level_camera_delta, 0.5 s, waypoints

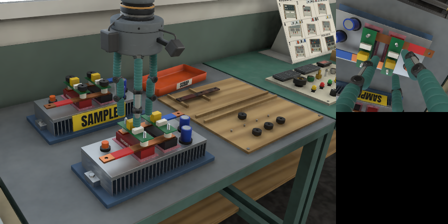R -49 346 676, 0 100 -1, 16 -1 -99, 53. Camera 494, 3 45 89, 100 -6 0

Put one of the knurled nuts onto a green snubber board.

R646504587500477500500
